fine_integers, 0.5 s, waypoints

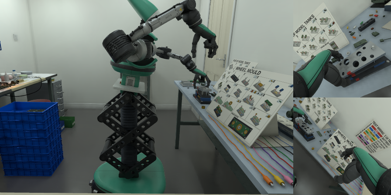R 331 -344 1125, 1 0 -100, 97 26 1, 68, tips 15 5 124, 23 88 125, 6 88 125, -10 40 66, -21 39 59. L 476 104 885, 7 -6 -100, -100 0 -7, 73, tips 15 -3 124, 24 -91 125, 6 -91 125, -10 -41 66, -22 -39 59. Base. Camera 60 -1244 1164, 2 97 -26, 100 -2 2
33068,-34416,112530,19056,24912,108,6828,1505,476,12447,2339,8802,12547,599,8806,12490,-998,4029,6596,-2093,3914,5929,47626,10387,88511,-22163,22200,-1435,7315,1526,-258,12427,2365,-9069,12536,648,-9076,12530,-977,-4060,6584,-2161,-3939,5919,0,0,0

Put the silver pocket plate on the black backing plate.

33074,-34471,112535,18959,25026,52,6801,1513,406,12452,2334,8786,12547,595,8809,12486,-1001,4027,6597,-2090,3869,5930,47762,12659,88316,-22156,22179,-1436,7187,1532,-413,12429,2366,-8909,12537,649,-8916,12530,-978,-3982,6587,-2136,-3936,5858,-1,-15,6
